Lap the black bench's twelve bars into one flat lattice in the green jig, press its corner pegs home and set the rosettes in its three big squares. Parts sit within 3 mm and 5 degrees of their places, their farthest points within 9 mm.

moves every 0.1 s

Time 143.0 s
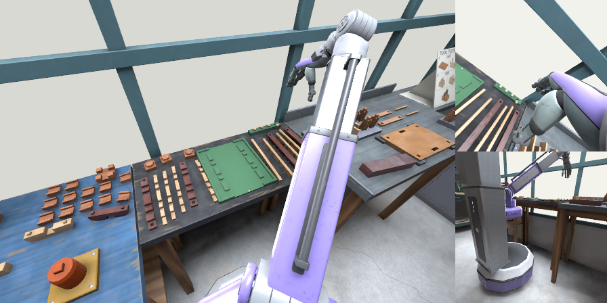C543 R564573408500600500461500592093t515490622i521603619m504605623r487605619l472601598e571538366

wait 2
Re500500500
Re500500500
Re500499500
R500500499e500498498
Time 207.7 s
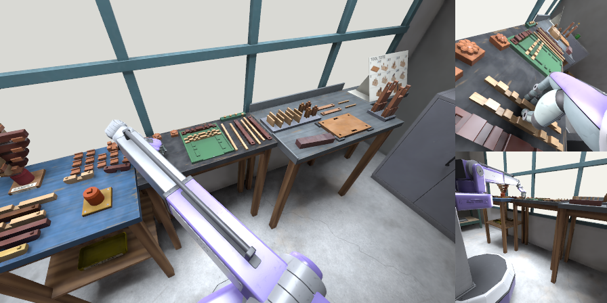C543 R419660420500600500592500539018t515531622i524564623m506563623r491532578l482532570e413611388

Rt500503500i500497500m500498500
Rt500506500i500494499m500495500
Ri500494499m500495500
Rt500506500i500495499m500495500
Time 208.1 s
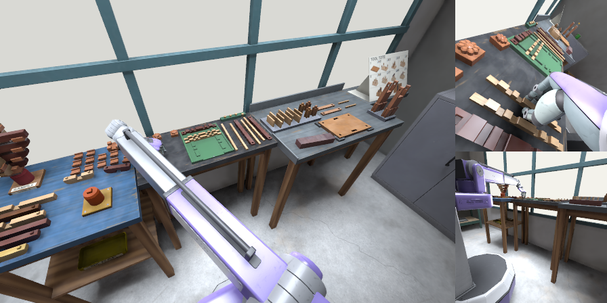C543 R414662419500600500592500538010t515534623i524559622m506559623r491532578l482532570e408613387

Rt500501500i500495499m500495500
Rt500503499i499499500m500499500
Rt501508496i499497499m500498498r500499498l501500499
R501500499t501513495i499496499m499496497r500499496l501499496
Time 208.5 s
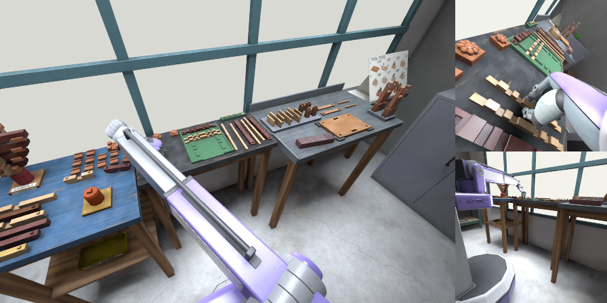C543 R414662419500600500592500538008t515535622i524558622m507558623r491531578l482532569e408613387

Rt501514495i499494498m499494497
Rr500499496l502499496
Rt501512496r500499496l502500496
Rr500499496l501500496
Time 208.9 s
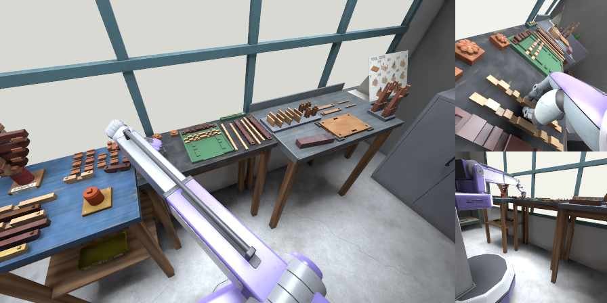C543 R419660420500600500592500539007t515536622i524558622m506558623r491530573l484531564e413611388

Rr500499496l501499496
Rr500499496l500499496
R501492500r500499496l500500496
R501480500r500499496
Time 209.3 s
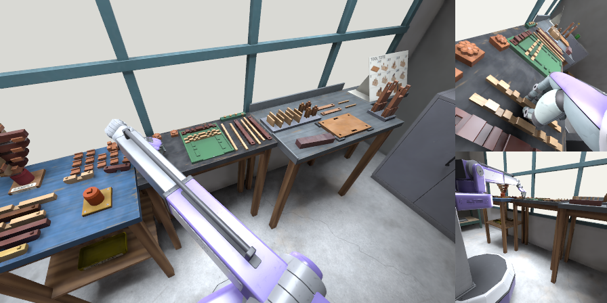C543 R419660420500600500592500539007t515536622i524558622m506558623r491529570l483530559e413610388

R508472502499495500500r500500496
R518472507498487500500r500500496l500500499
R528478512498479499500
R534488514497474499500r500500496
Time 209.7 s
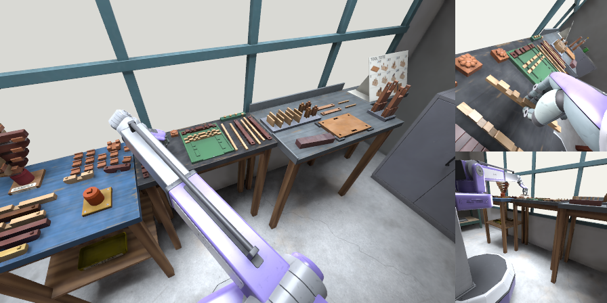C543 R427649423501600497582501557007t515536622i524558622m506558623r492529566l483531557e421601388

R536496515497472499500
R537499516497472499500
R537499516497472500500
R537499515496472500500
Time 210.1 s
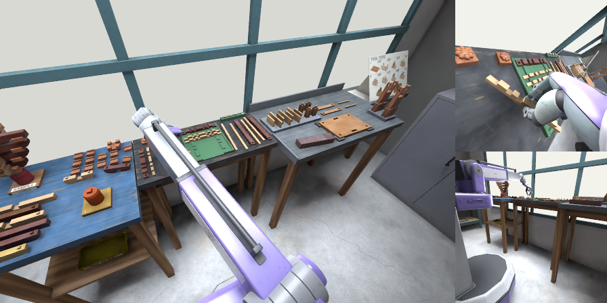C543 R441649430504600493553504585007t515536622i524558622m506558623r492529565l483531556e441600388

R537499515496472500500
R538500516496472501500
R538499516496472501500
R537499515496472501500
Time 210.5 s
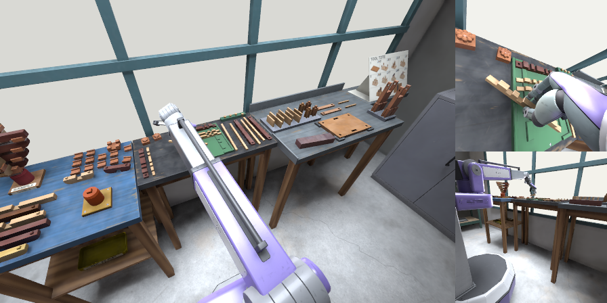C543 R456649436507599488516510598007t515536622i524558622m506558623r492529564l483531556e462599392

R537499515495472502500
R537499516495472502500
R536500516495473502500
R534502514495474502500
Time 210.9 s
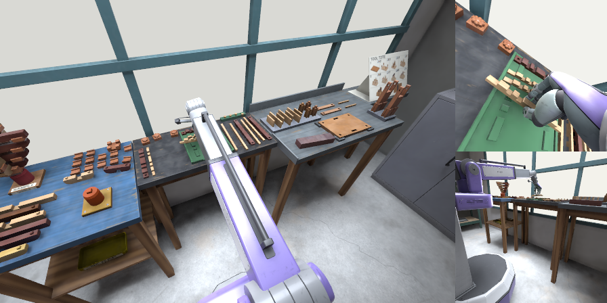C543 R469649442510598485482517597007t515536622i524558622m506558623r492529564l483531556e482598400

R528506512496479502500
R519510508497486502500
R511510504499492501500
R505505501
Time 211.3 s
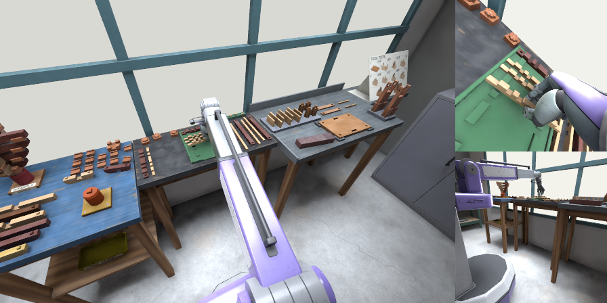C543 R477653446511598483460520589007t515536622i524558622m506558623r492529564l483531556e494601407

R501501499500499500500
hold
hold
R500502498499501499500
R500506496
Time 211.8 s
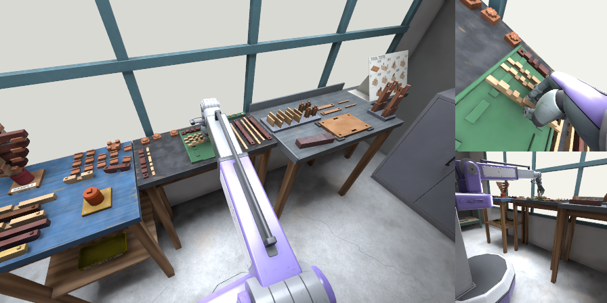C543 R477653445511598483460520589007t515536622i524558622m506558623r492529564l483531556e493601407

R500508497
R500507498
R499504499499500501500
R498502498499500502500
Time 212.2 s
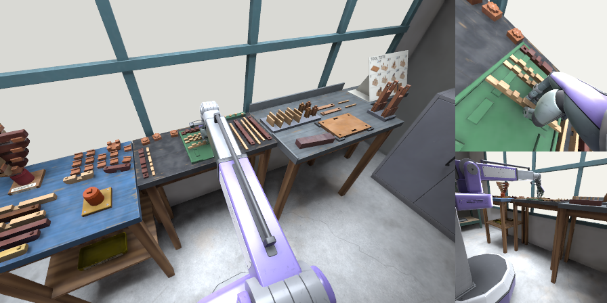C543 R477657444511598481460522589007t515536622i524558622m506558623r492529564l483531556e493604407

R499501499499500503500
R500500499499500503500
R499499501500500502500
R499499502502500501500
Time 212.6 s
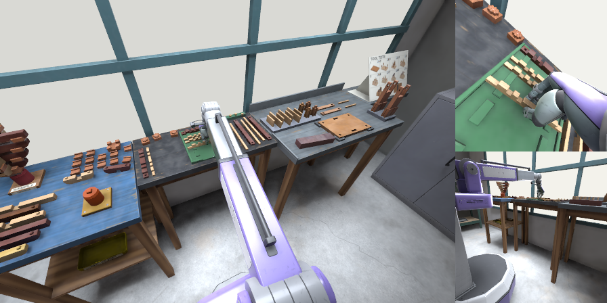C543 R476657444508598480460522589007t514536622i524558622m506558623r492529564l483531556e494605407

R500500500507500502500
R501500498511500505500
R502500495513500506500
R503501495511500505500
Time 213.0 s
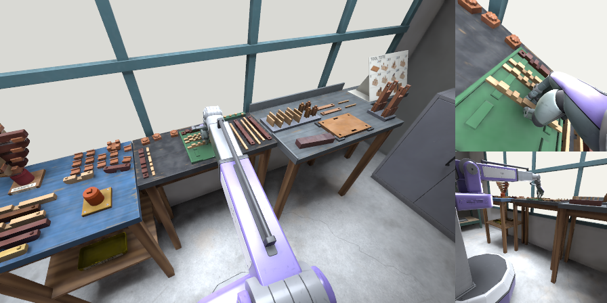C543 R472660443503600493460508591007t514536622i524558622m506558623r492529564l483531556e492610399

R502500497507500503500
Rt502511496i498493498m500493497
R501499499
hold
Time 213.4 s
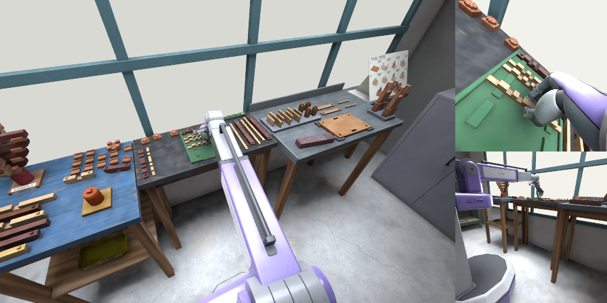C543 R476658444500600499459501591007t515536622i523558622m506558623r492529564l483531556e498609397

hold
Rt501505498i500496499m500497498r500500499
Rt499500500i501500500m499500500r500500501l501500500
Rt500499500i500501500m500501500r499500500l500500499
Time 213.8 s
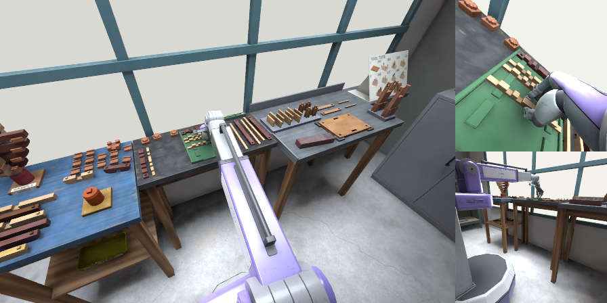C543 R476658444500600499459501591009t514535622i524559622m506559623r492529565l483531556e498609397

Rr500500499l499500500
Rt500499500i499501500m500501500r500500499l500500501
Ri500501500m500501500l500500501
Rt500496500i500505500m500505500
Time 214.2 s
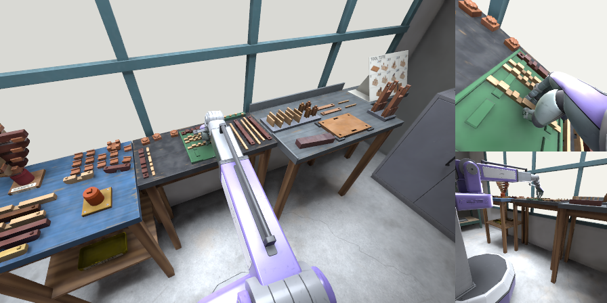C543 R476658444500600499459501591011t514534622i523560622m506560623r492529565l482531556e498609397

Ri500504500m500504500
Rt500496500i500504501m500505500r500500503l500501504
Ri500503501l500500508
Rt501499500r500502509l500501510
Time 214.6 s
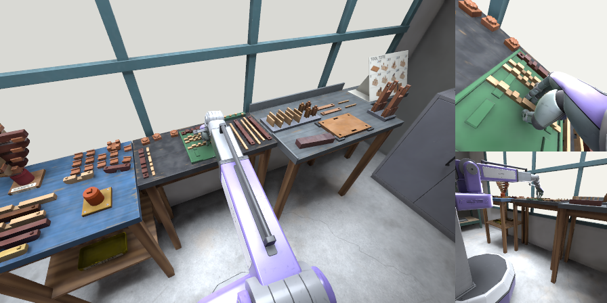C543 R472660443500600499460501591020t514530622i523565623m506565623r492529567l482531560e493611395

Rl500500505
Ri500499500r500501504
Ri500499500r499501503l500501502
Rr499501504l500501506
R501497499
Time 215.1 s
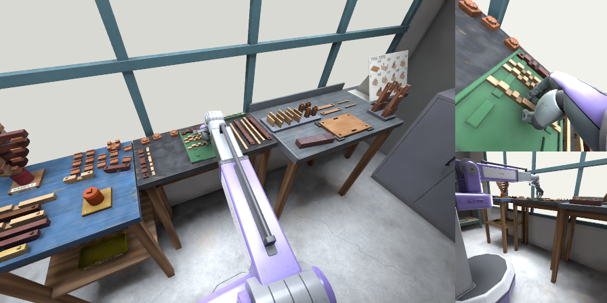C543 R472660443500600499460501591021t515530622i523565623m506566623r491531575l482532566e493611395

R501488499i500501500
R498478498500502500500
R486476493500511500500
R471482487501520500500t500502500i500498500m500498500
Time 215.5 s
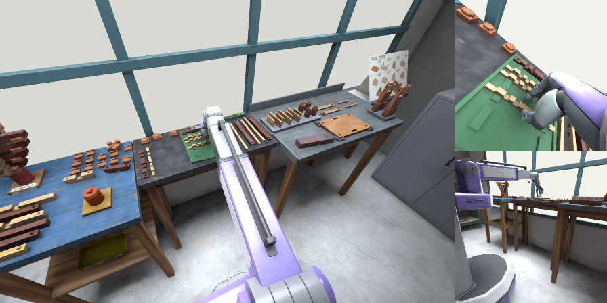C543 R471655443500600499462501593021t515530622i523566623m506566623r491531578l482532570e490606394

R461490482501526500500t500505498i500497499m500497499l501500500
R457496479500529500500t500502500i500498500m500498500l500501501
R455498479500531500500
R455499480500531500500
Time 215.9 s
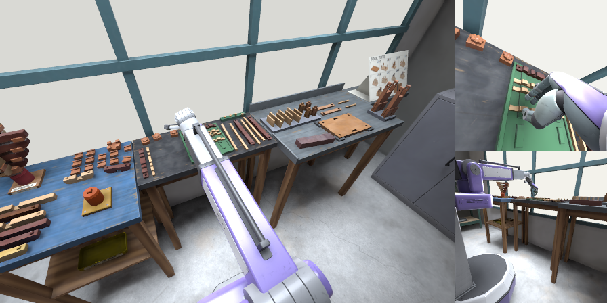C543 R455651435500600499498501600016t515533621i523564623m506564623r491532578l482532570e467604385

R455499479500531500500t500499500
R455500479500531500500l501500500
R455499479501531500500
R456499480500531500500
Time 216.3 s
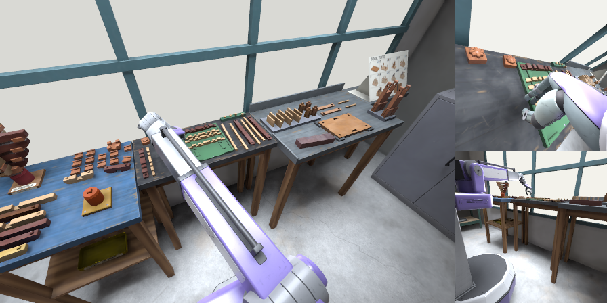C543 R434651426500600500546500589017t515531622i523564623m506564623r491532578l482532570e440604380

R456499480500531500500
R457500480500531500500
R458500480500529500500
R462501482499527501500
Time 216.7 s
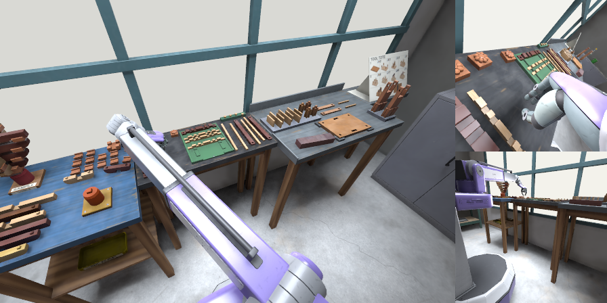C543 R423649420501600501576499565017t515531622i523564623m506564623r491532578l482532570e419602381

R470504487499521501500
R480506491499514501500
R491504495499507500500
R498501498
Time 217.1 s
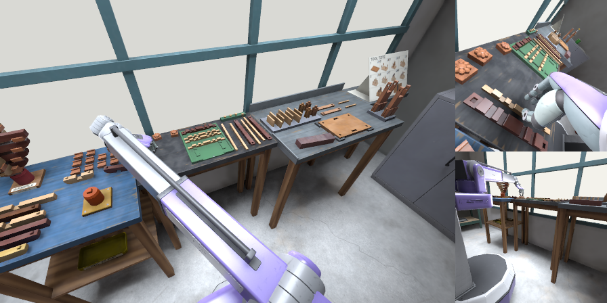C543 R411651415501600501590499543017t515531622i523564623m506564623r491532578l482532570e407603382

hold
hold
hold
R501503499500500501500
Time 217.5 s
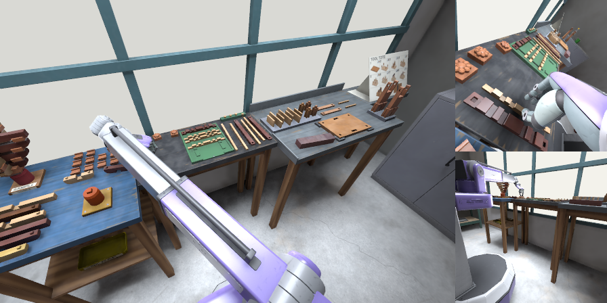C543 R411651415501600500590499543017t515531622i523564623m506564623r491532578l482532570e407603383

R502508499
R502512500499500501500
R502514500
R502513500
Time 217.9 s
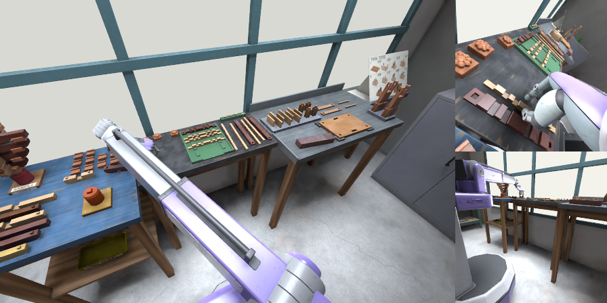C543 R412657415500600499590501543017t515531622i523564623m506564623r491532578l482532570e407607383

R502510500
R502505500
hold
hold
Rt500503500i500495499m500496500
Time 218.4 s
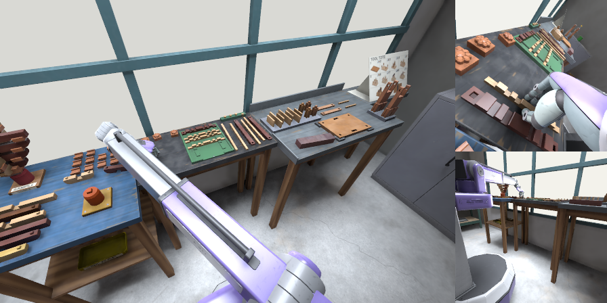C543 R412659415500600499590501543017t515531622i523564623m506564623r491532578l482532570e408610383

Rt500504500i500494499m500495500
Rt500504500m500495500
Rt500504501m500495500
Rt500499500i500501500m500495500
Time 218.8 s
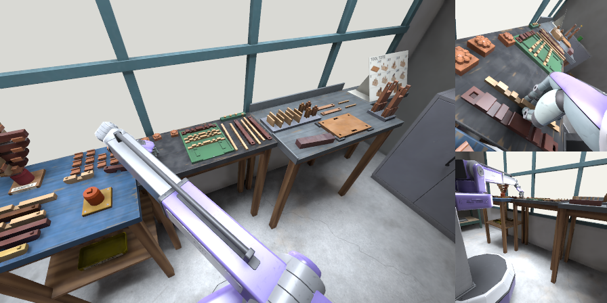C543 R412659415500600499590501543009t515534622i524559622m506559623r491532578l482532570e408610383

Rt500502499i500499500m500499499
Rt501507497i500497499m500497498r500499498l501500499
Rt501513495i499494498m500496497r501499496l501499496
Rm500495497l502499496
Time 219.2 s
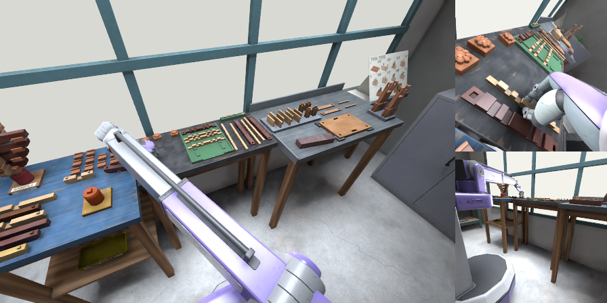C543 R412659415500600499590501543008t515535622i524558622m506558623r491531577l482532569e408610383

Rr500499496l502499496
Rm500494498r500499496l502500496
Rr500499496l501499496
Rr500499496l501499496
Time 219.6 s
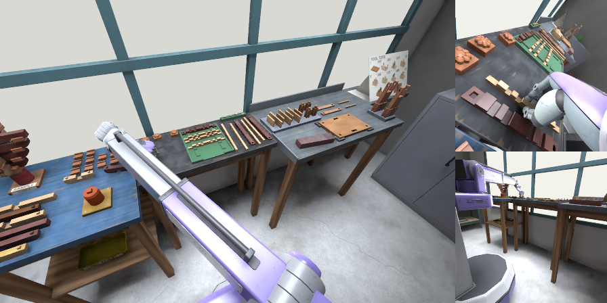C543 R412659415500600499590501543007t515536621i523558622m507558623r492530573l484531563e408610383

R501497500r500499496l500499496
R501486500r500499496
R503475500501498501500m499494497r500499496l500500498
R515473503502491501500r500499496l500501498
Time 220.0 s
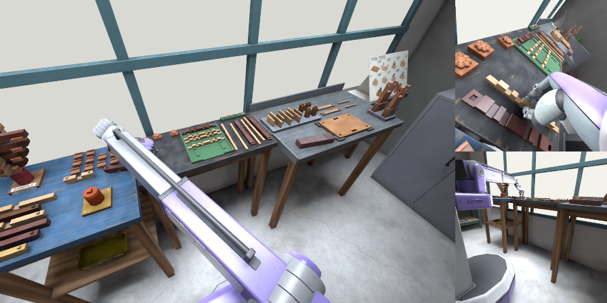C543 R412654415499600500590501543007t515536621i523558622m507558623r492529568l483530559e408606383

R528477508503482500500
R538487512503476500500r500500497
R542494513504474500500
R543498513505473500500
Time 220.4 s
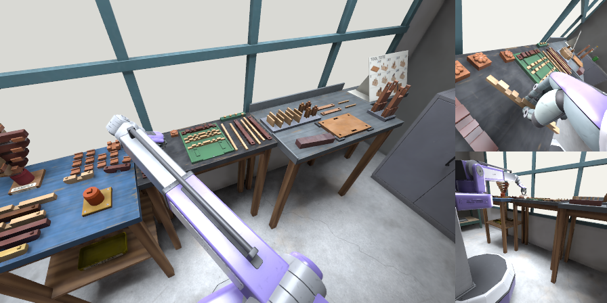C543 R425649419498600503573499568007t515536621i523558622m506557623r492528566l483531557e426601379

R544499514505472500500r500501497l501500500
R544500514505472500500
R544499514505472499500
R544499514506472499500
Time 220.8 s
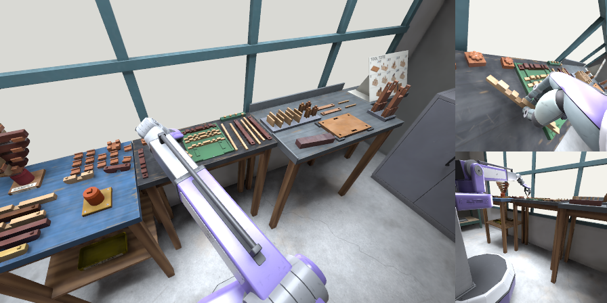C543 R435651424497600508546494588007t515536621i523558622m506557623r492529564l483531556e447606374

R544499514506473499500
R544500514506473498500
R544500514505472497500
R543500514505472497500
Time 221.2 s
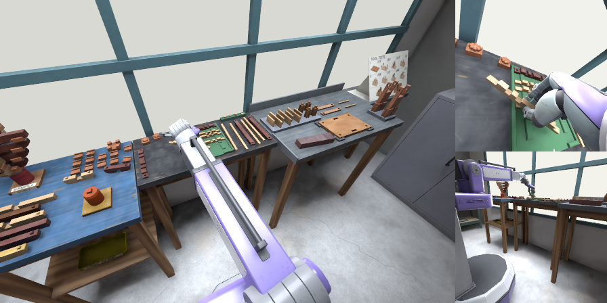C543 R455651430495599514504486599007t515536621i523558622m506557623r492529564l483531556e472608374

R543500514506473497500
R541501513506475497500
R538502512505477497500
R528505509504483498500
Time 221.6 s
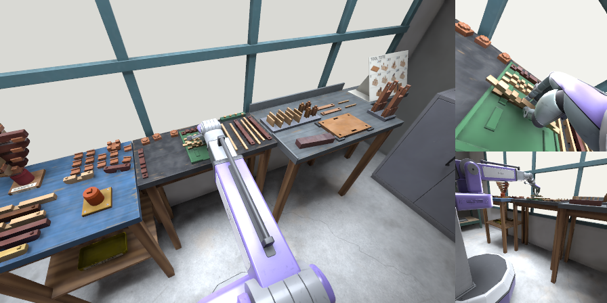C543 R471652436493598519468480593007t515536621i523558622m506557623r492529564l483531556e494610378

R518508506503489498500
R509506502
R504502500501498500500
hold
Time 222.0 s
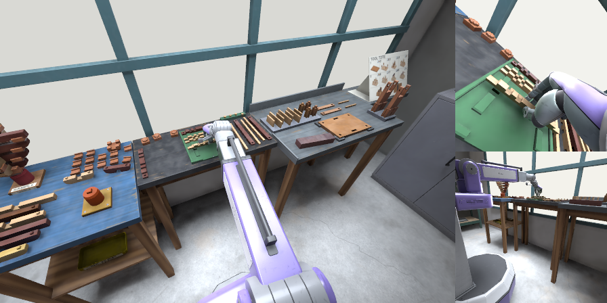C543 R476654438493597521459478588007t515536621i523558622m506557623r492529564l483531556e501613380

R500499499500500500500
R500499500
hold
R500501499
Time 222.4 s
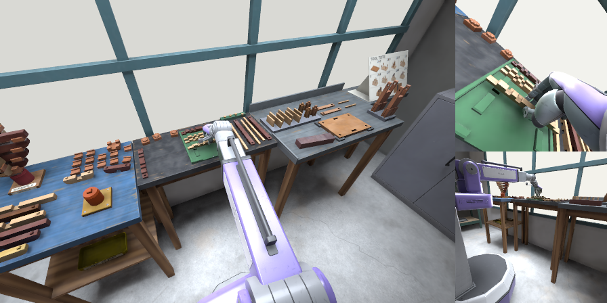C543 R476654438493597521459477588007t515536621i523558622m506557623r492529564l483531556e501613380

R499505498500499498500
R499507498
R500508499499499499500
R500506499
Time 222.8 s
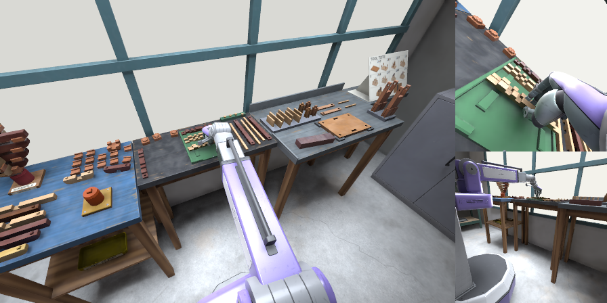C543 R475657437494598521457479588007t515536621i523558622m506557623r492529564l483531556e500615380

R499504498499500501500
R498502498499500502500
R500502499499500503500
R501501499499500503500
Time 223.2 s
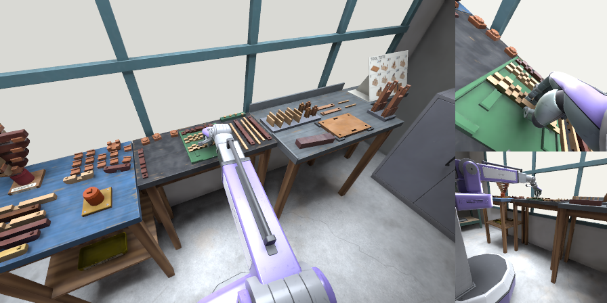C543 R475658437492598520458479588007t515536621i523558622m506557623r492529564l483531556e500616380

R502501496499500501500
R501500496497500498500
R500500499494500497500
R500500501493500497500
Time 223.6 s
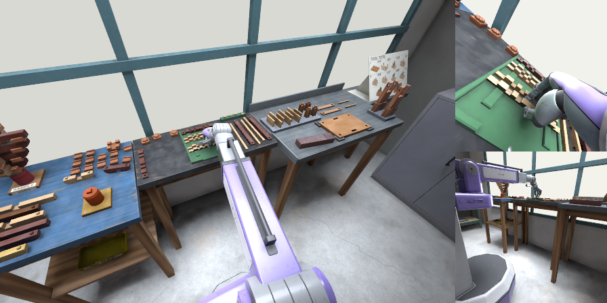C543 R475659436493599515458483589007t515536621i523558622m506558623r492529564l483531556e500615381

R500500501t502509497
hold
R501500500
hold
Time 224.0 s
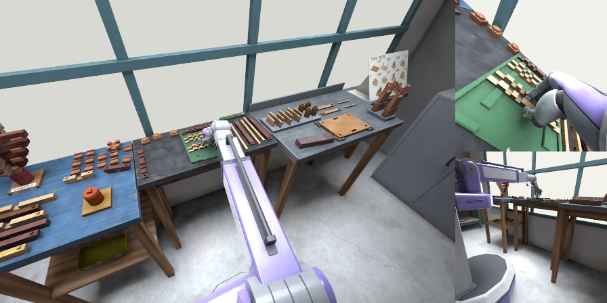C543 R475659437495599512457487590007t515536621i523558622m506558623r492529564l483531556e499614383

hold
hold
Rt501505499i500497500m500497499r500500499
Rt499500500i499500500m499500500r500500501
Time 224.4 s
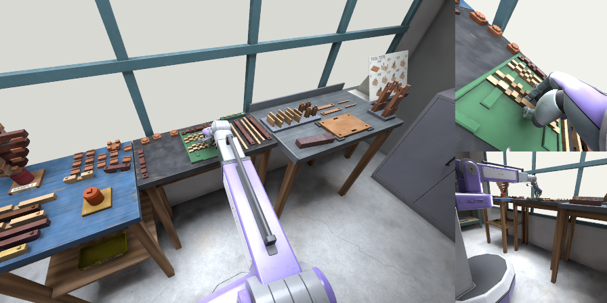C543 R475659437495599512457487590008t516535622i524559622m506558623r492529564l483531556e499614383

Rt500499500i500501500m500501500r499500500
Ri500502500r500500499
Rt500499500i500501500m500501500r500500499
hold
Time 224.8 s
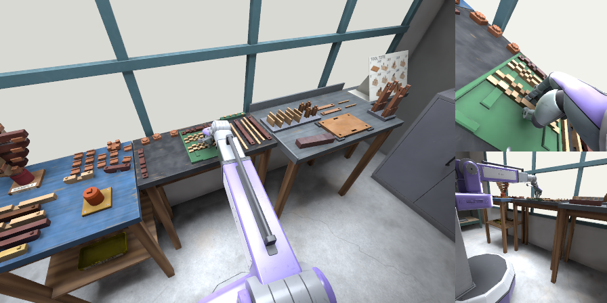C543 R475659437495599512457487590011t515534622i523560622m506560623r493529565l484531557e499614383

hold
Ri500499500
Rt500499500m500502500r500500502l500500502
Ri500501500m500503500r499501505l499500508
Rr499501505
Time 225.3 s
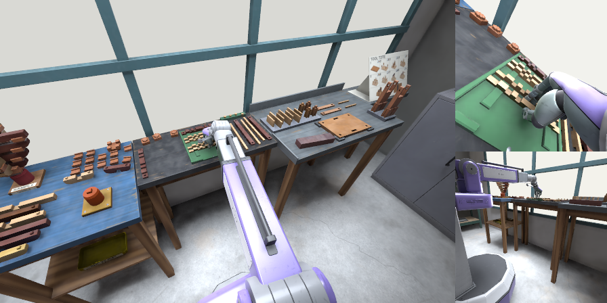C543 R475659437495599512457487590012t515533622i523560622m506561623r493529566l483531557e499614383

Rr499501504
Ri501500500r500500503
Ri500499500m501502500
R500497500
